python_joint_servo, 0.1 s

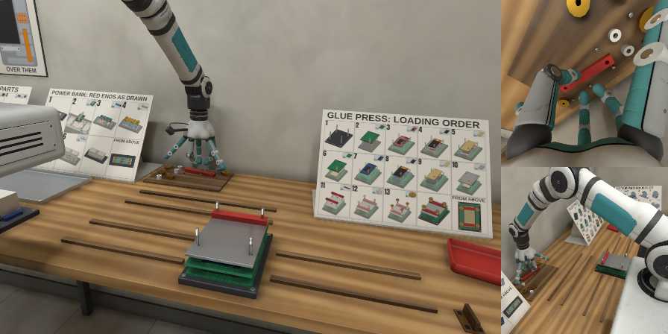R joints 10 58 75 0 46 1, 692 -115 51, 0 0 -100, 98 -20 0, 29, tips 0 -23 146, 112 -36 130, 13 18 147, -13 18 146, -111 -36 131. Torso joints 737. Base. Camera -199 -474 361, 93 19 -32, 21 -98 4
arm.servo_j([0.183, 1.019, 1.317, 0.003, 0.800, 0.017])
arm.gripper.move(0.029)
arm.move_thumb(0.000, -0.023, 0.146)
arm.move_index(0.112, -0.036, 0.130)
arm.move_middle(0.013, 0.018, 0.147)
arm.move_ring(-0.013, 0.018, 0.146)
arm.move_little(-0.111, -0.036, 0.131)
torso.move(0.737)
base.move(0.000, 0.000, 0.000)

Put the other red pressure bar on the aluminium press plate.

arm.servo_j([0.183, 1.050, 1.302, 0.003, 0.785, 0.016])
arm.move_index(0.113, -0.037, 0.129)
arm.move_middle(0.013, 0.019, 0.147)
arm.move_little(-0.113, -0.037, 0.129)
